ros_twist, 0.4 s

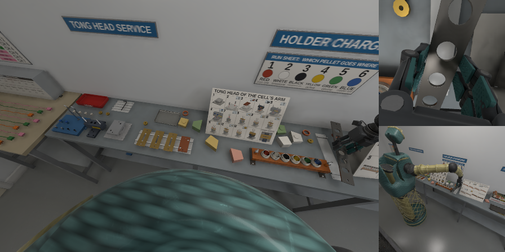R 652 -724 951, -1 0 -100, -18 -98 1, 50. Base. Camera 122 -6 1638, 57 15 -81, 23 -97 -1

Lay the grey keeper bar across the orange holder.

twist: {linear: {x: -0.050, y: 0.120, z: 0.036}, angular: {x: -0.02, y: -0.02, z: -0.75}}
gripper: {position: 0.041}
cmd_vel: {linear: {x: 0.000, y: 0.000}, angular: {z: 0.000}}
